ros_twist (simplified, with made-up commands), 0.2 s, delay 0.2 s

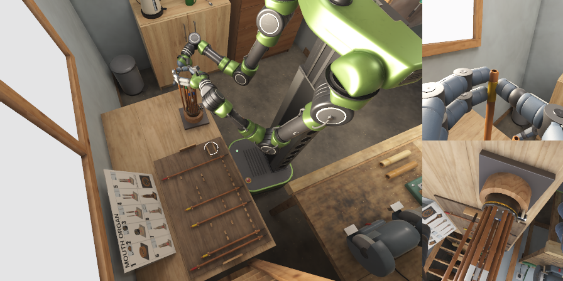R 464 -378 936, 18 66 -73, -90 -18 -39, 126, tips 0 -75 146, 12 74 147, -12 74 147. L 513 -226 1182, 72 -69 -4, -69 -72 0, 4, tips 0 11 144, 12 -10 146, -12 -10 147. Base. Camera 559 502 1911, -12 -43 -90, -96 28 0

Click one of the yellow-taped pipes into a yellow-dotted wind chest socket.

right_twist: {linear: {x: 0.000, y: 0.000, z: 0.000}, angular: {x: 0.00, y: 0.00, z: 0.00}}
right_gripper: {position: 0.126}
right_thumb: {thumb_x: 0.000, thumb_y: 0.000, thumb_z: 0.000}
right_index: {index_x: 0.000, index_y: 0.000, index_z: 0.000}
right_middle: {middle_x: 0.000, middle_y: 0.000, middle_z: 0.000}
left_twist: {linear: {x: -0.045, y: 0.005, z: -0.005}, angular: {x: 0.00, y: 0.00, z: 0.00}}
left_gripper: {position: 0.000}
left_thumb: {thumb_x: 0.000, thumb_y: 0.000, thumb_z: 0.000}
left_index: {index_x: 0.000, index_y: 0.000, index_z: 0.000}
left_middle: {middle_x: 0.000, middle_y: 0.000, middle_z: 0.000}
cmd_vel: {linear: {x: 0.000, y: 0.000}, angular: {z: 0.00}}
